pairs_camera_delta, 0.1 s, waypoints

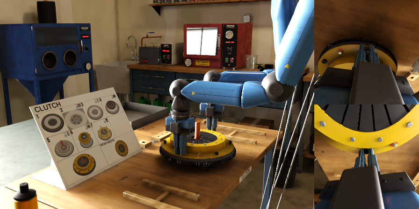R 233 114 1439, 1 97 23, -92 -8 38, 11. L 83 166 1218, 1 97 23, -86 -11 50, 12. Base. Camera 1343, -1 -97 -23

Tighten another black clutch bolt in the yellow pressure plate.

R: position x=+3 y=+1 z=-3 rotation rx=+0.4 ry=+28.7 rz=+6.7 grip=-11 | L: position x=-3 y=+0 z=+3 rotation rx=+0.4 ry=+28.7 rz=+6.7 grip=-12 | base forward=+0 left=+0 turn_left=+0.0
